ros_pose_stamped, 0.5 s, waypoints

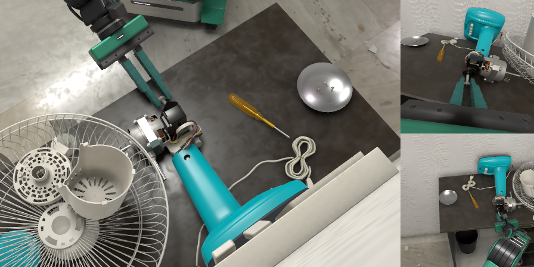R 1017 213 19, 54 66 -53, 78 -63 1, 18. Camera 1404 372 901, -34 -6 -94, -17 98 0
pose: {position: {x: 1.0170, y: 0.2133, z: 0.0192}, orientation: {x: -0.788, y: -0.377, z: -0.440, w: 0.207}}
gripper: {position: 0.0177}

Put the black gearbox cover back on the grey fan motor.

pose: {position: {x: 1.0116, y: 0.2084, z: 0.0270}, orientation: {x: -0.806, y: -0.354, z: -0.409, w: 0.238}}
gripper: {position: 0.0000}
